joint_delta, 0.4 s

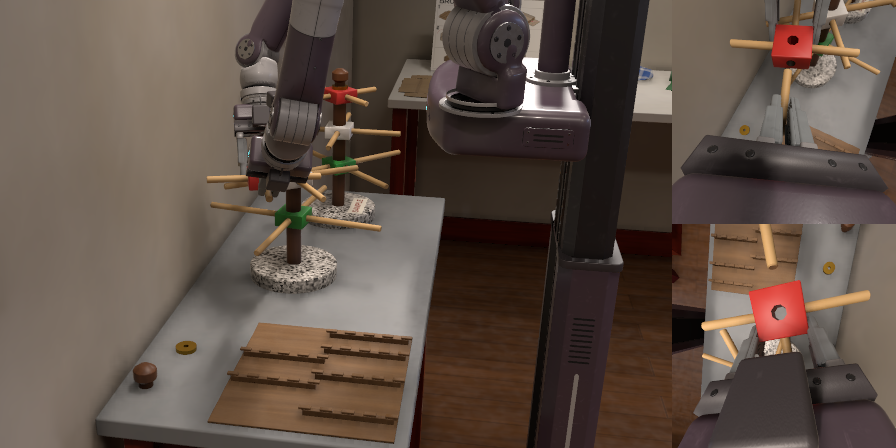R joints -24 52 11 86 52 39 -128, 437 103 256, -15 47 -87, 95 30 0, 57. L joints 36 24 48 96 71 49 2, 394 232 280, 33 -64 -69, -94 -30 -17, 11. Torso joints 872. Base. Camera 70 1538 763, 15 -91 -38, -99 -17 1

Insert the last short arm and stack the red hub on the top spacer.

R501500500500500501499490 L491498510500519489488489 B500500500
